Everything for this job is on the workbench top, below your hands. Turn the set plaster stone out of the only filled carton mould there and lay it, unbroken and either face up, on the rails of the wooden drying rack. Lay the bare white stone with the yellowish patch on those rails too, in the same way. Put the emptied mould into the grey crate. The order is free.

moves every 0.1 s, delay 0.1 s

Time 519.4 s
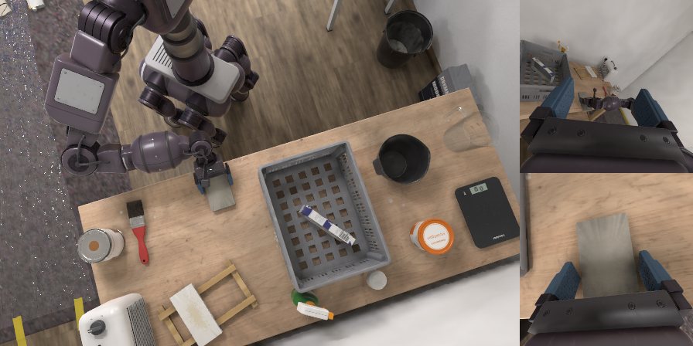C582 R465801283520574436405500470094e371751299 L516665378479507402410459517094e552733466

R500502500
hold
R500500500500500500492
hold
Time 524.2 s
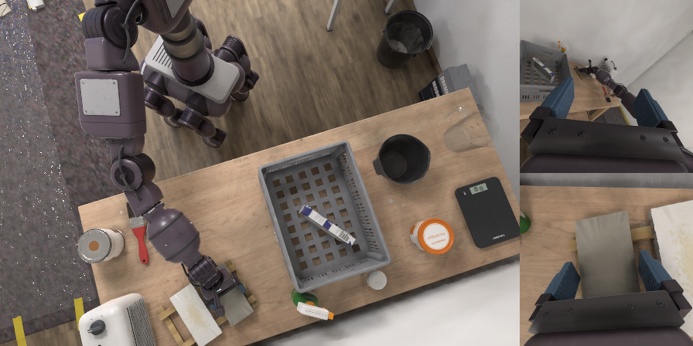C582 R478796191537574444417501445094e414739286 L516665378479506402410459517094e552733466

R500482501
R499472503
R497467507499500499500
R494468516496500498500
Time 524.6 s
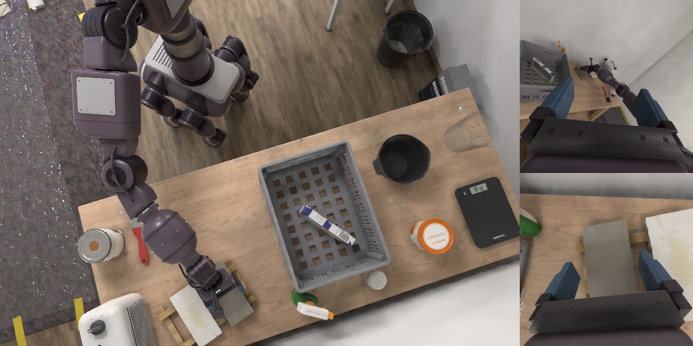C582 R478787192537574444417500445094e409736284 L516665378479506402410459517094e552733466

R491473526494499496500
R488475534492499495500
R487474538491499494500
R488475538492499494500
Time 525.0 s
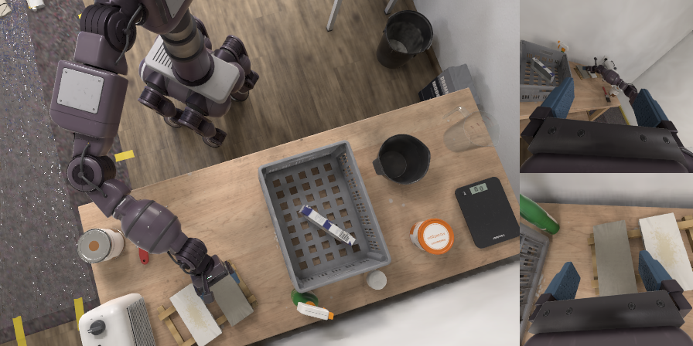C582 R474777201541567438417500445094e390729284 L516665378479506402410459517094e552733466

R489477535493499494500e460493511
R491482528494500495500e470497510
R493487519495500497500e480498507
R497492510
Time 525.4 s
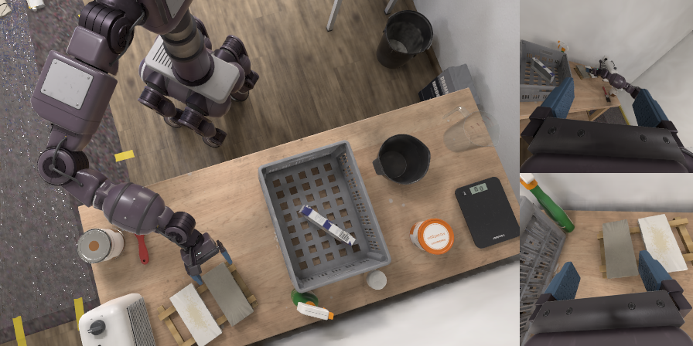C582 R469766217546555431417500445094e373725288 L516665378479506402410459517094e552733466

hold
hold
hold
hold
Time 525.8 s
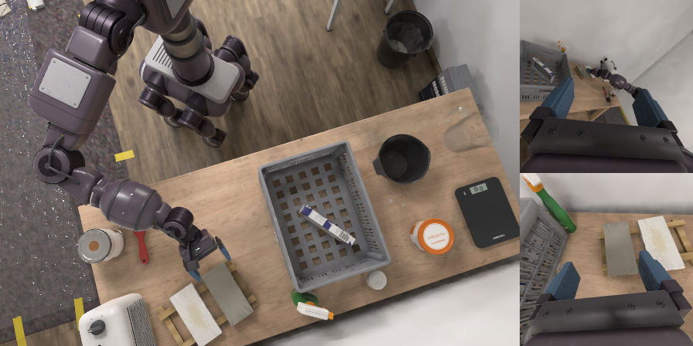C582 R468765218547554430417500444094e370725289 L516665378479507402410459517094e553733466

R500500500
hold
hold
hold
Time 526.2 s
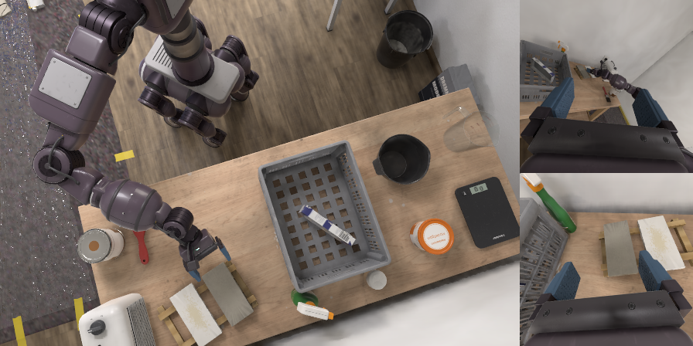C582 R468765218547554430417500444094e370725288 L516665378479507402410459517094e553733466

hold
hold
hold
hold
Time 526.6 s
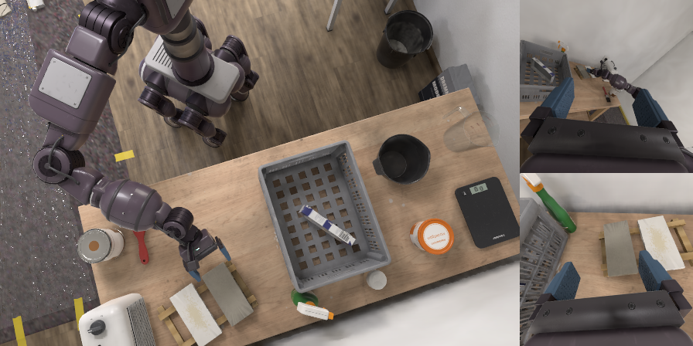C582 R468765218547554430417500444094e370725288 L516665378479507402410459517094e553733466

hold
hold
hold
hold
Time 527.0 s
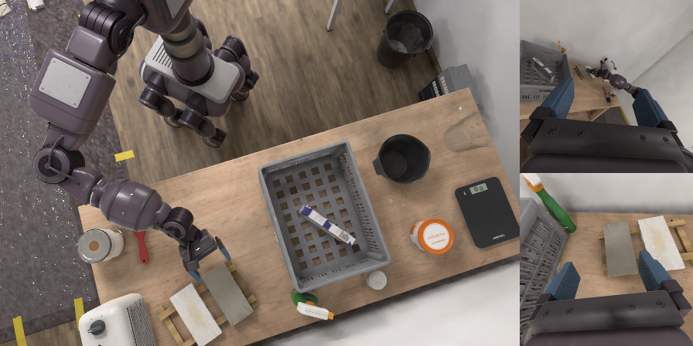C582 R468765218547554430417500444094e370725288 L516665378479507402410459517094e553733466

done
